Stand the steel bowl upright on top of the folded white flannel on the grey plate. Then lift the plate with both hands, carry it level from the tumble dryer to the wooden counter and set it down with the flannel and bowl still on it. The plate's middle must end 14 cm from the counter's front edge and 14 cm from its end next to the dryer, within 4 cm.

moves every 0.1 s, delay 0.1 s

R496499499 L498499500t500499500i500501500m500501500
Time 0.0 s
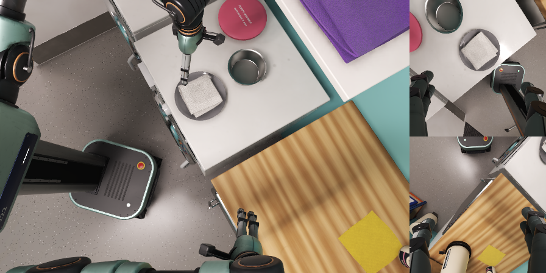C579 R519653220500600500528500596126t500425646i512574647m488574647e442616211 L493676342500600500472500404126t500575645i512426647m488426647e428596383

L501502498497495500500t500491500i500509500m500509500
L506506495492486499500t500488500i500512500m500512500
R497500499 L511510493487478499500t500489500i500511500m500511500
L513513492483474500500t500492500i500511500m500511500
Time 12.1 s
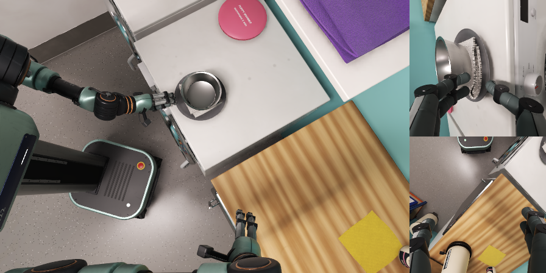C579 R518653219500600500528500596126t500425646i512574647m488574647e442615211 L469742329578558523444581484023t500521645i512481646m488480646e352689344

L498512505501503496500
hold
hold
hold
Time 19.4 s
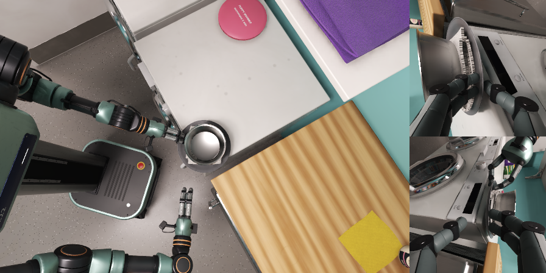C579 R486750245508534594503406534031t500475645i512524647m488524647e411692200 L480750296581554477448584517002t500515646i512495647m488495648e359697332

L491500495498512501500t500476487i500518490m500518489
L489500495497513502500i500518490m500517490
L489500494496514502500
L489500493495515503500t500477488
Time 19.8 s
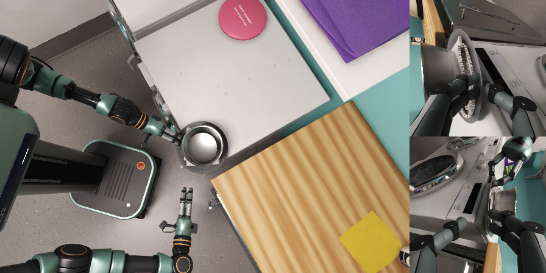C579 R486750245508534594503406534031t500475645i512524647m488524647e411692200 L476750293575555462450584522000t500512645i512497646m488498646e361695341

L490499494495514504500
L491499494495512504500
L493499494496510503500
L494499495497507502500
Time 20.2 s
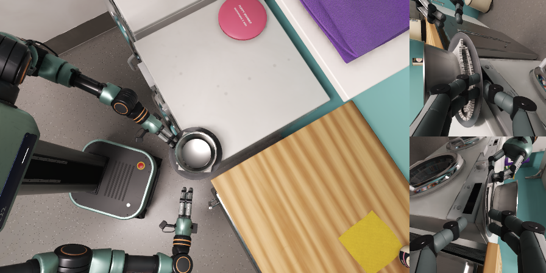C579 R486750245508534594504406534031t500475645i512524647m488524647e411692200 L472750291563554445451583526000t500512645i512497646m488497645e365693351

L496499497498505502500
L497499498
hold
hold
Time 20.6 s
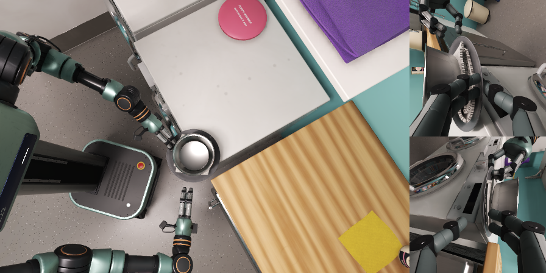C579 R486750245508534594503406534031t500475645i512524647m488524647e411692200 L471750289558554439451583528000t500512645i512498646m488498645e367693354

hold
R500499505t500505500i500495500m500495500
R502499511
R503499514t500505500i500495500m500495500
R503499516500501499500t500505500i500495500m500495500
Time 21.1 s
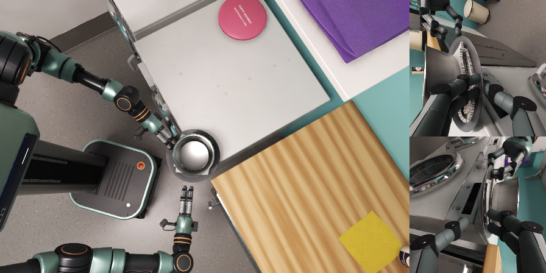C579 R486750247508534594503406534025t500478645i512521647m488521647e412691201 L470750289558554439451583528000t500512645i512498646m488498645e367693354

R502499515t500505500i500495500m500495500
R502500515t500505500i500495500m500495500
R501500513t500505500i500495500m500495500
R501500511t500505500i500495500m500495500
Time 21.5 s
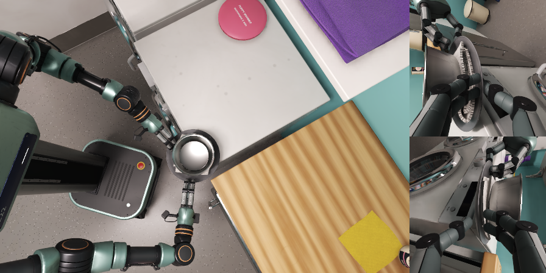C579 R488750254509534594503406534014t500484645i512515647m488515647e413690204 L470750289558554439451583528000t500512645i512498646m488498645e367692354

R499500506t500505500i500495500m500495500
Rt500499500i500495500m500495500
R499499502500500500500t500499500i500495500m500495500
R499498502i500495500m500495500
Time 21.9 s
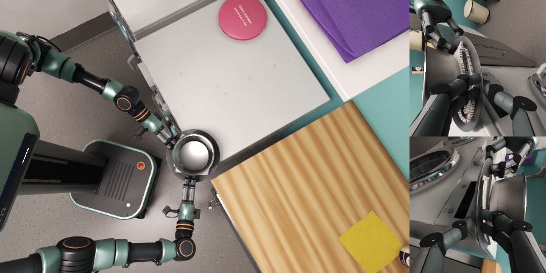C579 R488750257510534593503406534006t500487646i512510647m488510647e414689205 L470750289558554439451583528000t500512645i512498646m488498645e367692354

Rt500505498i500498499m500498499
Rt500513495i500494497m500494497
Rt500521491i500489494m500489494
Rt500524487i500485491m500485491
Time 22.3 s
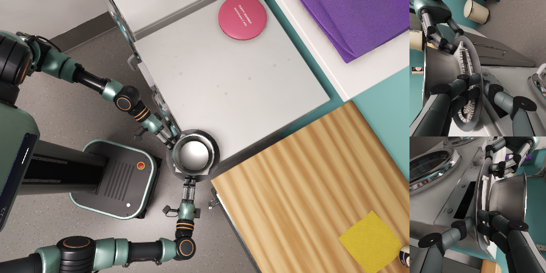C579 R488750258509534593503406534001t500487645i512506646m488506646e415689206 L470750289558554439451583528000t500512645i512498646m488498645e367692354

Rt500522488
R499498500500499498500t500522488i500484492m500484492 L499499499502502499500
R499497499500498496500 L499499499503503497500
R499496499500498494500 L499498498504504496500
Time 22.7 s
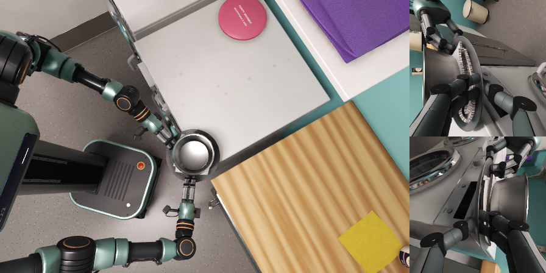C579 R488750258509534593502406534000t500490644i512505645m488505645e415689206 L470750289558555439452583529000t500512645i512497646m488498645e367692354

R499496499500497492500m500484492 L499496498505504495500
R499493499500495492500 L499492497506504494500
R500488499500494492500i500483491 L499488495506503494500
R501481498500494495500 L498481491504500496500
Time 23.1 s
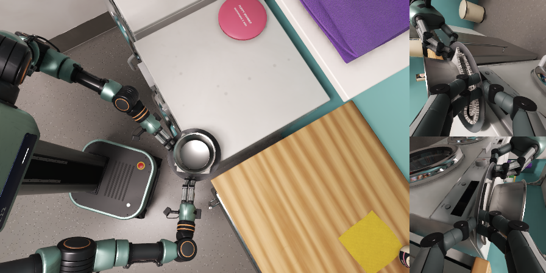C579 R489748257508534594489407535000t500490644i512506646m488503645e415689205 L470749289558555440461583539000t500513645i512496646m488502644e366692354

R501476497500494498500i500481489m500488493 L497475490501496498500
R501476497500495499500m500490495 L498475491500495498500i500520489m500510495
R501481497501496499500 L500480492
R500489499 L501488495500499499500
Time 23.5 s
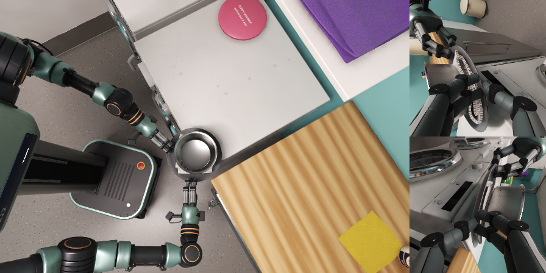C579 R490740255502535594484408534000t500491644i512506646m488501644e416688205 L469740286562555444461584538000t500513645i512495647m488503643e362692351

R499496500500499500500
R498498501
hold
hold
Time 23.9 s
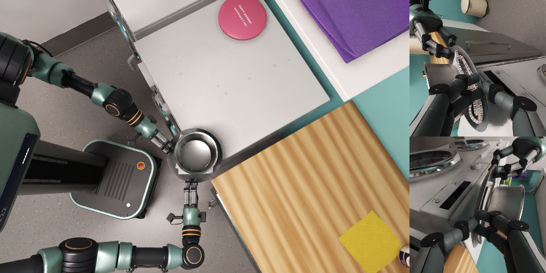C579 R491739255501535594484408534000t500491644i512506646m488501644e417687205 L469739285562555444460584538000t500513645i512495647m488503643e361692350

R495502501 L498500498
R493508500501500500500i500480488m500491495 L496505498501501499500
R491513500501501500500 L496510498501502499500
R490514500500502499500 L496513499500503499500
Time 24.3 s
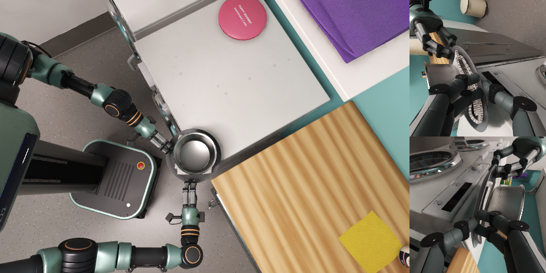C579 R490741254501534594484407534000t500491644i512506646m488501644e416688205 L468741285562555444461583538000t500513645i512495647m488503643e360692349

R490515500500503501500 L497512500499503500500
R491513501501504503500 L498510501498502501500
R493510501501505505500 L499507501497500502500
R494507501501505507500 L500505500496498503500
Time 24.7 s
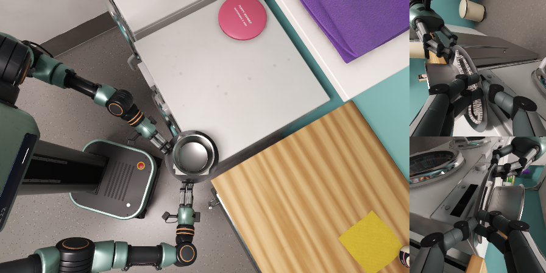C579 R487747254505534594488407535000t500491644i512506646m488501644e413690205 L467747286560555441460584538000t500513645i512495647m488503644e361692349

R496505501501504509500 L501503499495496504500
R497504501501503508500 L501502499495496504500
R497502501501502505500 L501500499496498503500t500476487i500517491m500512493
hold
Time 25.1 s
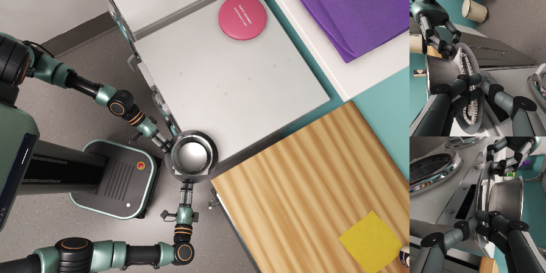C579 R486749254508534594500406534000t500491644i512504645m488503645e412691204 L467749286559555441454583531000t500513645i512498646m488501644e362692349

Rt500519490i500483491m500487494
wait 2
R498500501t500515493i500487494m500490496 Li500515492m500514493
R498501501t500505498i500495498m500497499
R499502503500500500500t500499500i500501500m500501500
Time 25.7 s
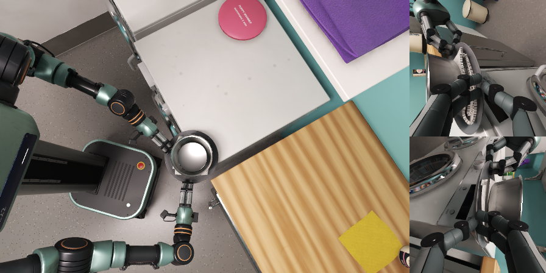C579 R486750254508533594502406533000t500491644i512504645m488503645e412691204 L467749286558555440453583530000t500513645i512499646m488501644e362692350

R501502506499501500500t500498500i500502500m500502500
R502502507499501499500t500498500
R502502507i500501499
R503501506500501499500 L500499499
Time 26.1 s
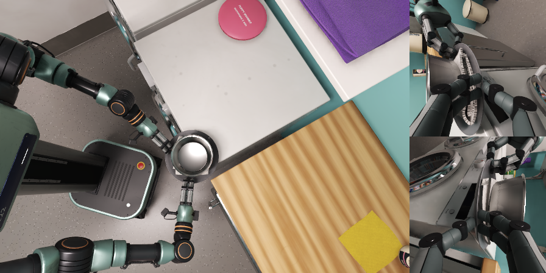C579 R487751256509534594501406534001t500488644i512507645m488506645e413690205 L467749286559555440453583530000t500513645i512498646m488501644e362693350

R503500505m500500499
R501500503
Rt500501499
hold
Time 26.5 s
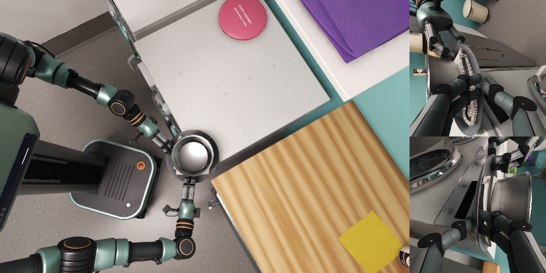C579 R488751258510534593501406534002t500487644i512507644m488506645e415688205 L467749286559554440453583529000t500513645i512498646m488501644e362693349

hold
R499498502
R499498504t500502499
hold
hold
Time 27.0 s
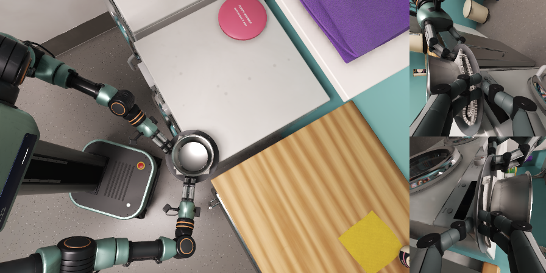C579 R488751259510534593501406534003t500487644i512507644m488506644e415688206 L467749286559554440453583529000t500513645i512498646m488501644e362693349

hold
Rt500497501i500500502m500500502 L499500499t500487494i500508496m500507496
Rt500496502 L499502499t500499500i500501500m500501500
Ri500499502m500499502 L499502499t500501500i500498500m500499500
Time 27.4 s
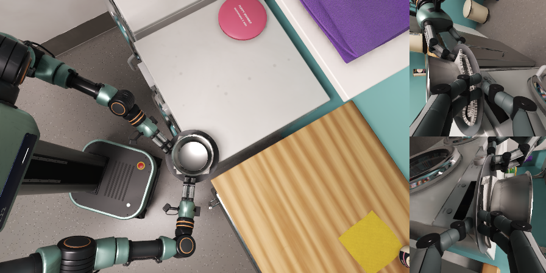C579 R488751259510534593501406534003t500486644i512507645m488507645e415688206 L467749286559554440453583529000t500513645i512498646m488501644e362693349

Ri500497501m500496501 L500501500500500499500t500502500i500497500m500497500
Ri500496500m500495500 L502501501501496498500t500503499i500496500m500496500
Ri500495500m500495500 L503501502502491497500t500504499i500491500m500490501
R499499500t500502500i500497500m500498500 L503501502502489497500t500504499i500491500m500489502
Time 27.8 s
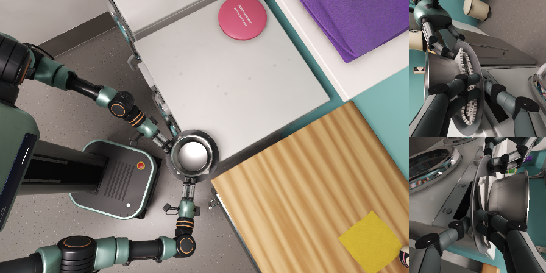C579 R488751259510534593501406534005t500482646i512505647m488504647e415688206 L468750286561554442453584529003t500517646i512496646m488498644e362693347

Rt500511496i500494497m500494497 L503501502502489496500t500502500i500492500
Rt500521491i500488493m500487492 L503501502503489496500t500498501m500494502
Rt500526486i500483490m500481489 L503501502503490497500t500496500
Rt500525487i500484491m500482490 L502500501501494498500t500496500
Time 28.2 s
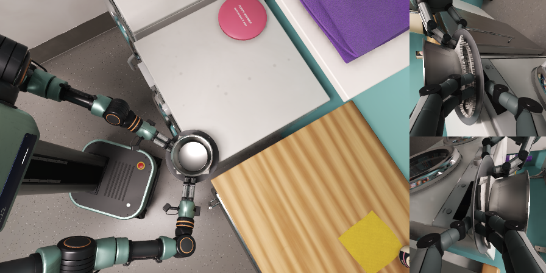C579 R488751259510534594501406534000t500485645i512501645m488501646e416688206 L470751288574552456453585523015t500519646i512486646m488487646e356694338

Rt500524488
Lm500499500
Lm500498500
Lt500496500i500503500m500504500
Lt500495500i500504500
Lt500499500
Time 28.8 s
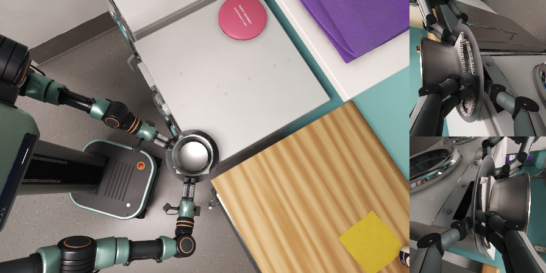C579 R488751259510534594501406534000t500486645i512501645m488501646e416688206 L471751288576551459454586522012t500515646i512486646m488486646e355694334

L499499500t500501500i500504501m500505500
Li500504501m500505500
Li500505500m500506499
Li500506499m500506499
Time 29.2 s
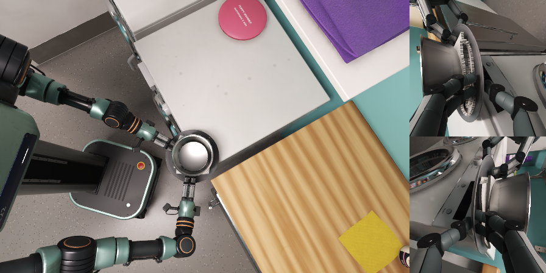C579 R488751259510534594501406534000t500486645i512501645m488501646e416688206 L471751288576551459454586522008t500515646i512491647m488491647e355694335

Li500506499m500506499
Li500505500m500506500
Li500505500m500506499
Lt500489496i500506497m500507497
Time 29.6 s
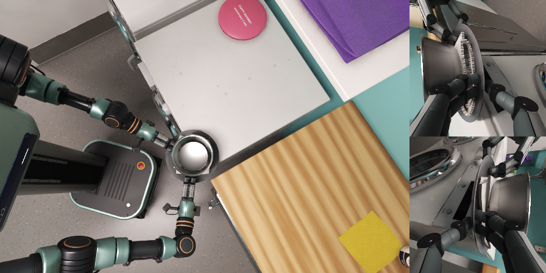C579 R488751259510534594501406534000t500486645i512501645m488501646e416688206 L471751288576551459454586522003t500516646i512496646m488495647e355694335

Lt500480491i500513493m500513493
Lt500473486i500518489m500519489
Li500518490
Lm500518490
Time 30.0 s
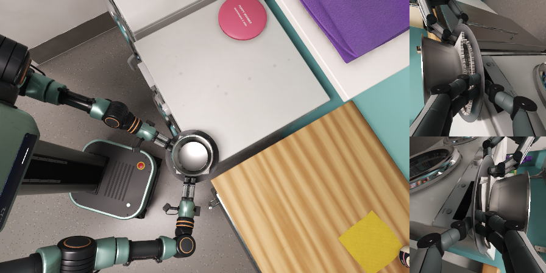C579 R488751259510534594501406534000t500486645i512501645m488501646e416688206 L471751288576551459454586522000t500513645i512498646m488497647e355694335

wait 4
L498501501
hold
hold
hold
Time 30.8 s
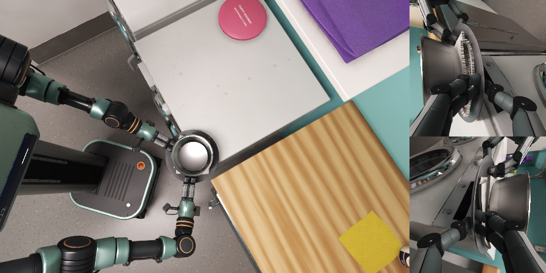C579 R488751259510534594501406534000t500486645i512501645m488501646e416688206 L471751288576551459454586522000t500513645i512498646m488497647e355694335

R500498499499500498500 L498499500502501500500
R500497499499499496500 L498499500504502499500
R499497499499498495500 L498498500505502498500
R499496498499497495500 L498497499506503497500
R499495498499496493500 L497496499507504497500
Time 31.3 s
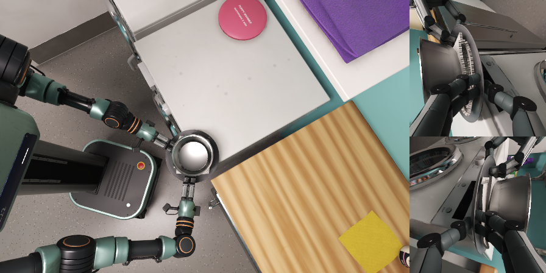C579 R488751259510534593497406535000t500486645i512501645m488501646e415689206 L471751288576551459456586525000t500513645i512497646m488497646e355694334

R499494498500496492500 L497494499507505496500
R500488497500495494500 L497487497506504497500
R501481495500493497500 L497480495
R501477495500493499500 L496478494501501499500
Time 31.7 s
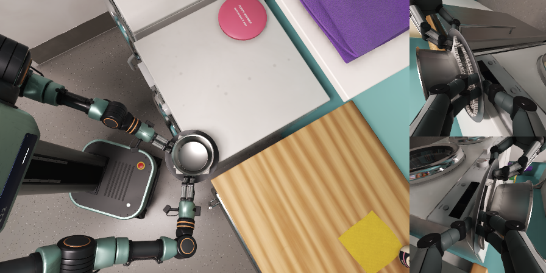C579 R488749259507534594486407535000t500486645i512503646m488499645e415689206 L470749287576551459462585536000t500513645i512495647m488500646e353694333

R501477494500494500500 L497478494500501500500
R500481495500495500500 L497482496
R500485496 L497486497500501500500
R500490497500498499500 L498492498
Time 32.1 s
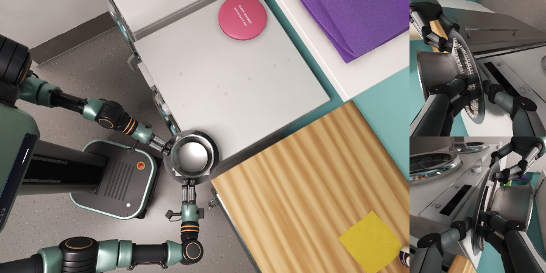C579 R489741257499534594483407534000t500486645i512503646m488499645e418687206 L470740285575551459462585536000t500513645i512495647m488500645e351693331

hold
hold
hold
hold
